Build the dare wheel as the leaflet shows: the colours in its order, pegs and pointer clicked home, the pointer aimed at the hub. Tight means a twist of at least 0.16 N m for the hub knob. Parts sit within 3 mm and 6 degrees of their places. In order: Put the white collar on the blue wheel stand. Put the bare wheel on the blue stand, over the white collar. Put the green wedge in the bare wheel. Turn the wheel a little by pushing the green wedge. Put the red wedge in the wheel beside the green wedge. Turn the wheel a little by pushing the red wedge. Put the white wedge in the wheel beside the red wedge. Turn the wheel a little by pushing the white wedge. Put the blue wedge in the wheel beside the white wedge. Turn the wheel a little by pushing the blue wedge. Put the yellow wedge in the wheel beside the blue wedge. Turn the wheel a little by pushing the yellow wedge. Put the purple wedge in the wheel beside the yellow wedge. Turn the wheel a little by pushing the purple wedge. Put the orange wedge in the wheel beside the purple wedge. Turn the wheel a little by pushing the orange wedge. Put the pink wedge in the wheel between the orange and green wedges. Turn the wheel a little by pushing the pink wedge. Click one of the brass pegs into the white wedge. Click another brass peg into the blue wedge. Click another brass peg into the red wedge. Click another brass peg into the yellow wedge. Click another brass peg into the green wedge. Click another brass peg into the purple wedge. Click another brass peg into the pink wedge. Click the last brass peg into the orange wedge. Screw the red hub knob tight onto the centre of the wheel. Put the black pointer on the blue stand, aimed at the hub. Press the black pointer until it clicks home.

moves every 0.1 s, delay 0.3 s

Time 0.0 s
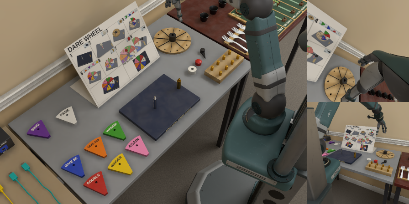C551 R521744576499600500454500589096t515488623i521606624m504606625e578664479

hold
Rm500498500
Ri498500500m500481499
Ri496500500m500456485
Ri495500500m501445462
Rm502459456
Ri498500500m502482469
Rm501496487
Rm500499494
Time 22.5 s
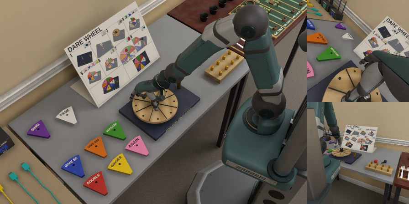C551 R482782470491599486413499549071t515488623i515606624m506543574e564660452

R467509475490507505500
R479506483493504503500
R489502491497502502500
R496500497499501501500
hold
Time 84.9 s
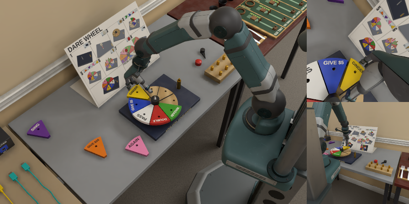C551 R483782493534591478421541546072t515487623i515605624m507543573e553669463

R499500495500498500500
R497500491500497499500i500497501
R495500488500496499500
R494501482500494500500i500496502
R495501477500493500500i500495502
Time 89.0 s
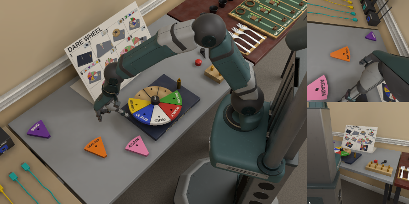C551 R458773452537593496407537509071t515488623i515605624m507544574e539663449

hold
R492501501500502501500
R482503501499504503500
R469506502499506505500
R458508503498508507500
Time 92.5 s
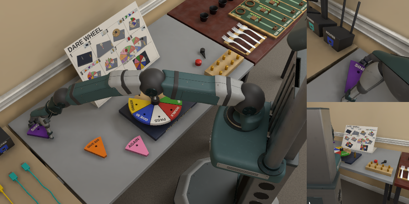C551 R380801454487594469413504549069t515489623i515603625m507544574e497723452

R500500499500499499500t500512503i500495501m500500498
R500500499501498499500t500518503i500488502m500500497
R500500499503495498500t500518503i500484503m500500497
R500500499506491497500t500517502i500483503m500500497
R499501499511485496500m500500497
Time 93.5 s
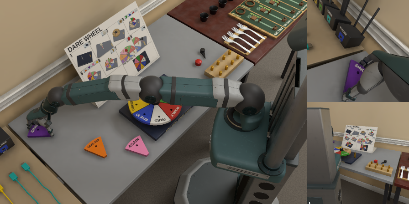C551 R380801454501600490402503520062t516494625i515599626m507544567e496736451

R501501500500499500500e500496500
R500500500494508500500m500501498e499491501
R500492501495508500500
R502482502
R506464503
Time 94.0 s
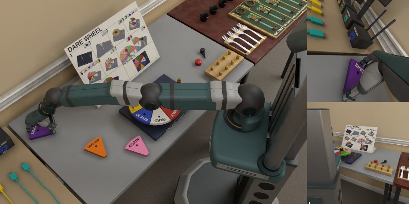C551 R380800454503600499400503508062t515494625i516599626m507544564e496739450

R513454506500501500500
R524457510500502500500
R535468514500503500500
R545480517500503500500
R552492520500504499500
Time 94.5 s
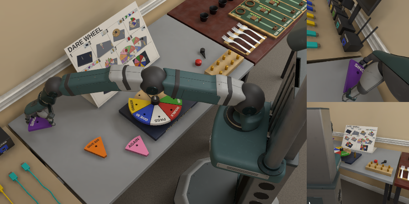C551 R386783456503600497401503512062t515495625i516599626m507545563e500711451

R556499522500504499500
R556501523500505499500
R556501522500505498500
R556502523500506498500
R556502523500506499500t502517502i500483502
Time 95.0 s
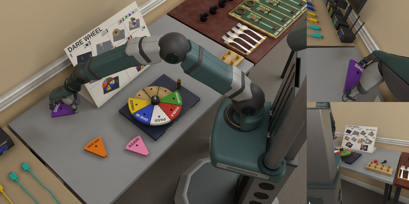C551 R413777467501600497402502519062t515495625i516599626m507545563e518681455

R557501523500506499500
R557501523500507498500
R556502524500508498500
R556502524500508499500
R556501524500508499500
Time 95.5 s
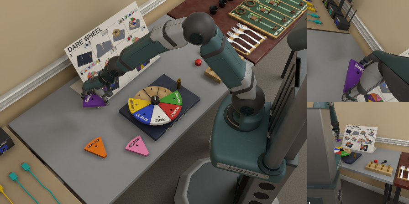C551 R444777478501600497405502530062t516494624i516598626m507545563e536666457

R554501523500509498500
R552503522499509498500
R541505518500508499500
R528507513500506499500
R514506509
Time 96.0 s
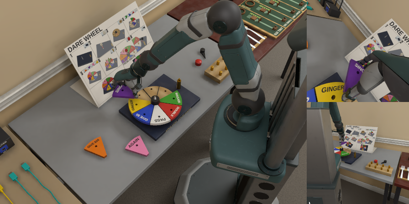C551 R470778489501600496410503544062t516494624i516598626m507545563e549659458

R505503505
Rt499517502i500485502
hold
hold
hold
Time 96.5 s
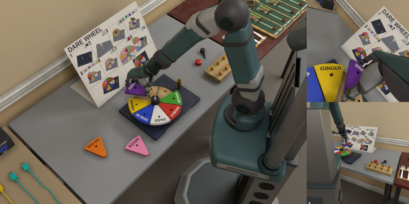C551 R481780493502600496413503550062t515494624i515598626m507545563e555657458

R502508499
R503516498
R502517499
R501514500
R501508500
hold
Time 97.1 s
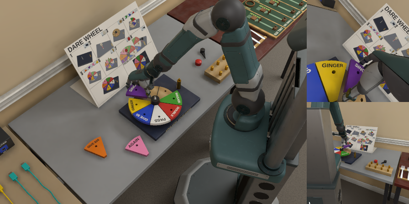C551 R481785493502600496413504550062t515494624i515598626m507545563e551659460

R500500500
hold
Rt501513502i500488502
R500499500499500499500t500504501i500496501
R499498501499500498500t500499500i500501500
R499498501499500497500t500497500i500503500
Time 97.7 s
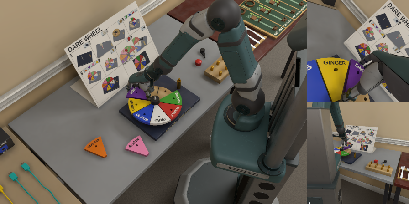C551 R482787493502600496413504550062t515494624i515598626m507545563e550660461

R498498501498500497500t500496499i500504499
R498496501497500494500t500496499i500505499m500499505
R498494502495500490500m500500506
R497492503493500487500m500500506
R498492503492500485500m500500506
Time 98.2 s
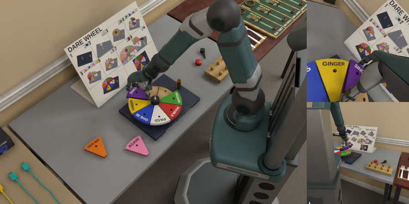C551 R481786493508599492414511550069t515490624i515602625m507544564e550660461

R500493502492500486500m500499505
R503494500494500488500
R506496497496500492500
R509499495498500496500
R509500495
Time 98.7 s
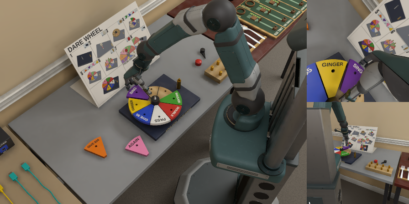C551 R482782493532592480420538547070t515488623i515604624m507543573e546661463

R508500495
R504500495500499499500
R499500494500498499500
R496500488500496500500
R494500482500494500500
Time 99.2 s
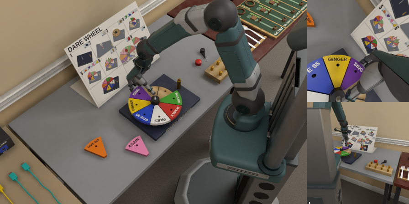C551 R486781491536591478421542545072t515488623i515607623m507543574e548661462

R494500477500493499500i500497501
R495501473500492499500
R498501474500493500500i500496502
R501500478500494500500i500496502
R502500484500496499500i500495502
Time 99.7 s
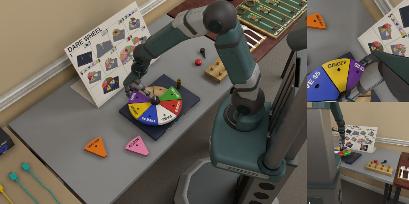C551 R482781482538591483417542536072t515488623i515608623m507543574e547660459

R502501490500497499500
R502501495i499494502
R502500498500500500500
hold
Ri498494502
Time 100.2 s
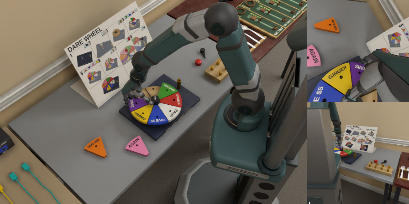C551 R482781475540591486414542530072t515488623i516607623m507543574e548660456

R501500500
R497500499i498493502
R494500499500499499500
R493494499
R493488499500500501500
R492492494500503504500i500502500
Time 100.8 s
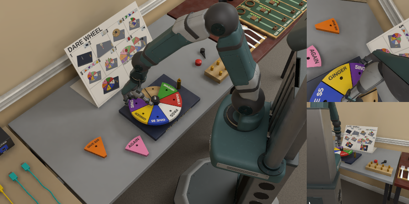C551 R481781474540591486414542530071t515488623i515604624m507543574e547660456

R487500487500506507500i501504499
R480506477499510512500i501504499
R474508469497513517500i501503499
R470509464494515521500
R468510463491516522500
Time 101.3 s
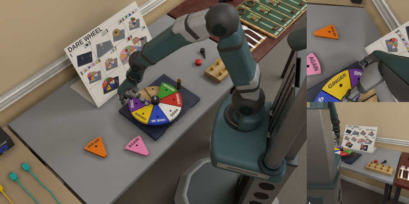C551 R477779471534593484413538533070t515488623i515603625m507543574e548659455

R469510463489515522500
R470511463487514521500
R471511464485512520500
R473510467485511518500
R480508475487508514500
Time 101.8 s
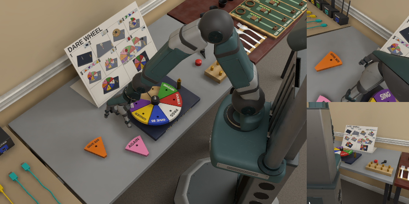C551 R458784451489594467417510555070t515488623i515603625m507543574e539663449

R487505484491505509500
R493503492496502505500
hold
R500500499
hold
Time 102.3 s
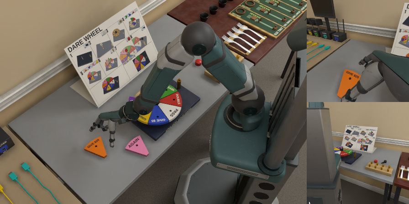C551 R445788437462579452425504566070t515488623i515603625m507543574e529669445

R500501499
R498507497
R496515495500499500500
R494522493500499500500
R493526491500498500500
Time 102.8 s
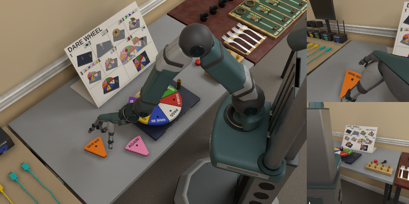C551 R445789436461578451425503566070t515488623i515603625m507543574e528670445

R494523492
R495516494500499500500
R498507497
hold
R501500500
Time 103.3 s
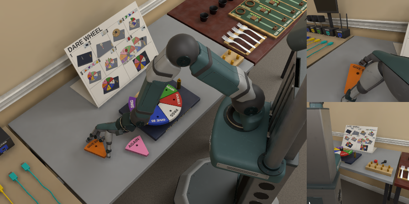C551 R442801432463578450423504563070t515488623i515603625m507543574e519679443

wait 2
Rt501504501i500494501
R500500500501499499500t500504501
Rt500507501i499497500
R500500500t500507502
R500500500501499499500t500514503i500496501m500500498
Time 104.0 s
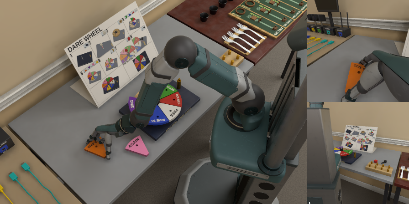C551 R442801432463578450423503563066t515490624i516599626m507543574e518679443

Rt500520504i500489502m500500497
R499500500504497497500t500520503i500487502m500500497
R498500499507493495500m500500497
R498500499511489493500t499519503m500500497
R498499498515485491500m500500497
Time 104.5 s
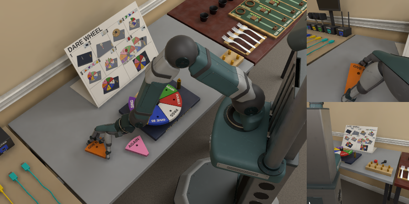C551 R442801432465580451421503562064t516492624i515597626m507543571e519678443

R498499497518480490500m500500497
R498500497520475491500
R498500497521473493500m500500497
R498501497520472495500
R499501497517475497500
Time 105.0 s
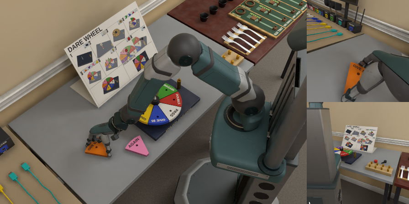C551 R442801432487593465410503542064t516491624i515596626m507543567e521677443

R500502497514479499500t498520503i501489502m500501498
R500502498510485500500
R500502499506490500500
R500502499500501500500
R501500500494509499500
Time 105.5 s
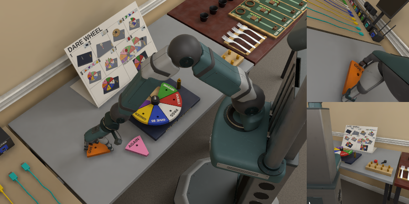C551 R441800432503600499400503495064t515491624i515596627m507544564e521677441

R501492502495509499500
R502481504
R505464508499502500500t502519504m500501500
R509453514500503500500
R517457527500506500500
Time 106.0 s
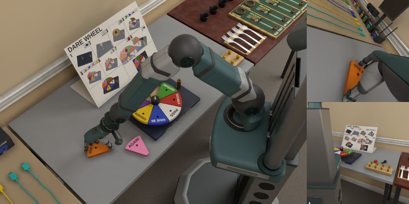C551 R442798432504600496400504500064t513491624i516596627m507544563e524674442

R525469540500509500500
R530483548500511500500t500505500i499499500
R531494551500511500500t500487497i499515497m499498511
R520500534500507500500i499515497
R507501514500503499500t500489497m500499509
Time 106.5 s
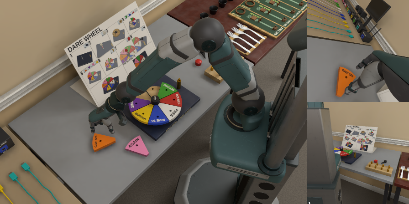C551 R449779444503600496400503508040t515509628i516583629m507545563e539663446

Rt500498499i500507498
Rt500502499i500505498
R500500500t500504500
Rt500504500i500509498
R500500500t500493500i500511497
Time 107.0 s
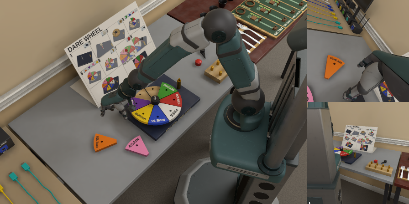C551 R458778457503600495402504519055t515498625i515593627m506543574e545660450

R500498501t500486499i500511497
R500496500t500488498
hold
R500499500
hold
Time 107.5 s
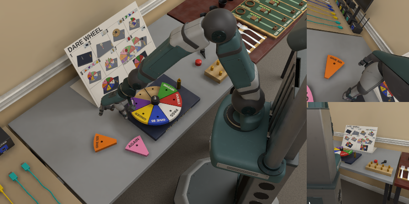C551 R458777457503600495402504519066t515492624i515603625m506543574e546660450

hold
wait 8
R498502495501497500500t500503501i500497501
R495506489502494500500
R490511480504489500500
R486514473505485500500
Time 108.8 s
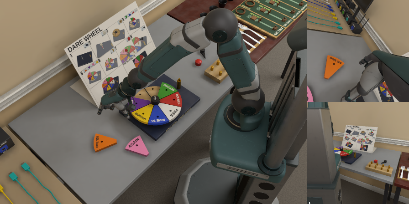C551 R457777456503600496402504518070t515489623i515605624m506543574e545660449

R485516469506484500500
R485516469506484500500
R489512475505488500500
R493507483503492501500
R496503491
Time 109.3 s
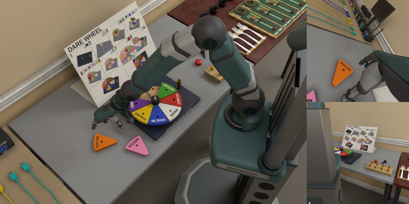C551 R450784443503600507400504492067t515491624i515603625m506543574e536665445

R499501496500499500500
hold
hold
R501508501t500497499i500503499
R500517501
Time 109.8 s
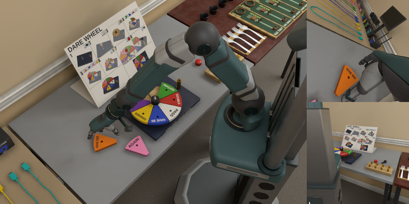C551 R448786439502600510401504485067t515491624i515603625m506543574e533667444

R500525502
R500528502
R501524502
R500517501
R500509500
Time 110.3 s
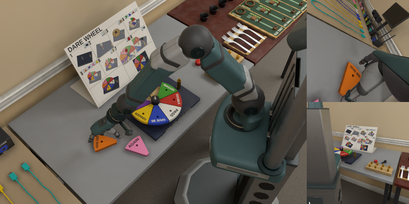C551 R448796440502599510401504485071t515488623i515605624m506543574e527671444

hold
hold
hold
hold
hold
hold
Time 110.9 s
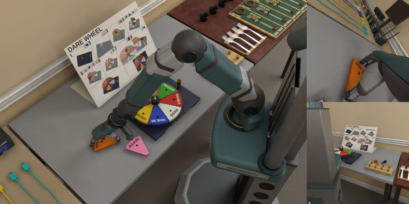C551 R448801440502600510401504485071t515488623i515605624m506543574e524674444

R500500501500501500500t500510501i500496501
R500500501499501500500
Rt500509501i500495501
Rt499503500i500495501
R500500500499501500500t500508502i500489503m500500499
R500500500499502500500t500514502i500484504m500500497
R501500501497505499500t501519501i501480503
R501501501494509499500t501519501m500500497
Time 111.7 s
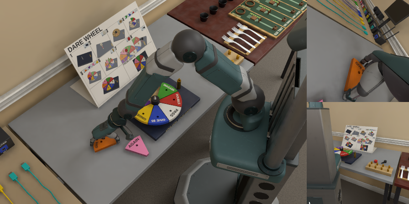C551 R448801440502600509401503487061t515496624i515602625m506543574e524674444

R500501502491514499500m500500497
R500501503489518500500i500483502m500500497
R500501503490516500500m500500497
R500500502493511500500
R500500500498503500500m500500497
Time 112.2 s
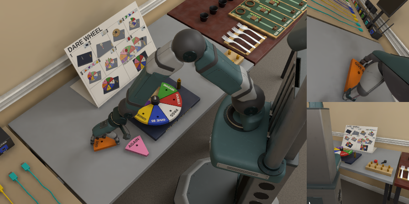C551 R448801440503600495400503507060t515497624i516600625m506543569e524674445

R500499500503496500500
R501492501m500500497
R501482502
R503468505
R507458510500502499500i500483503m500501499
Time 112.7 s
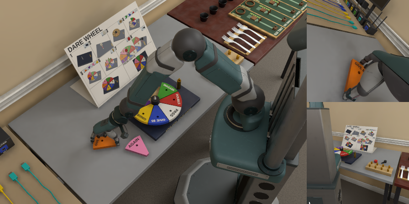C551 R449800440502600491401503512060t515497624i515600625m507543565e525673445

R513458521500505499500
R519465533500507500500
R525479542500510500500
R528491547500511500500
R528497549500512500500
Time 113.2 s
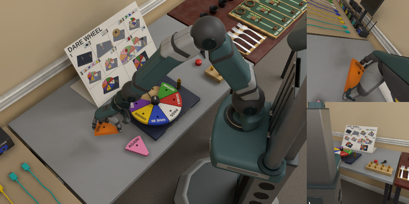C551 R454780449502600492402503518060t515497624i515600625m507544563e541662448

R529499551500513499500
R531501552500513499500
R530501551501514500500
R528501550501513500500
R526502546500512499500
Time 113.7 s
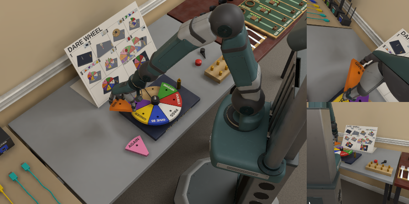C551 R470778474500600491409504540060t515497624i515600625m507544563e552657454

R520505534500509499500
R513506523501506500500
R507505513501503500500
hold
hold
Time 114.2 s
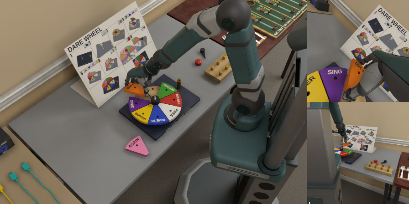C551 R481779493498600491418504557060t515497624i515600625m507544563e556657458

hold
R503508500501499499500
R505516499501498499500
R503517499
R501514499
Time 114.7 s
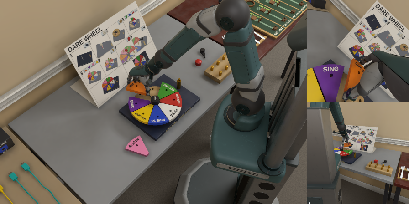C551 R482781494499600492418504557060t515497624i515600625m507544563e555657459

R501508499
hold
R500500500
hold
Rt501514501i500487502
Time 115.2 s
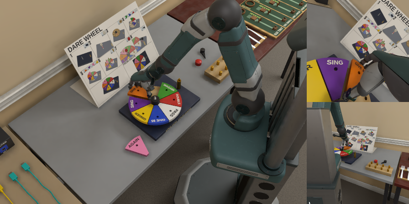C551 R483787494499600493418504556060t515497624i515600625m507544563e550659462

R499499501499500499500t500505501i500496501
R499498501499500498500t500499500i500501500
R499498500499500497500t500497500i500503499
R499498500498500497500t500496500i500504499
R498496501497500494500t500491498i501504498m500499505
R497494502495500490500t500494499m500499507
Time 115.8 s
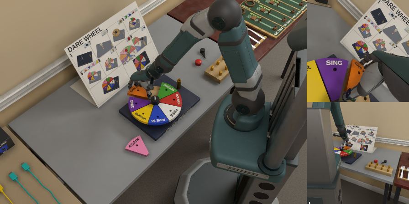C551 R483787494502600491418506556063t515495624i515602625m507544563e551659462

R497492502493500487500m500499507
R498492502492500485500i500502499m500500506
R500493502492500485500
R502494500493499488500
R505496497496499492500t500501500m500500501
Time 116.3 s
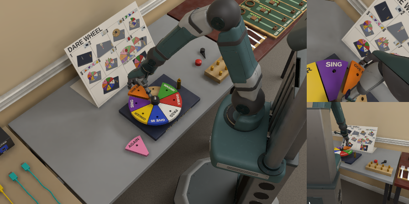C551 R482784495518597482420525555070t515488623i515602625m507543571e549660463

R508499495498500496500
R509500494
R507500495i500505498
R503500495500499500500i500504499
R500500494500498499500
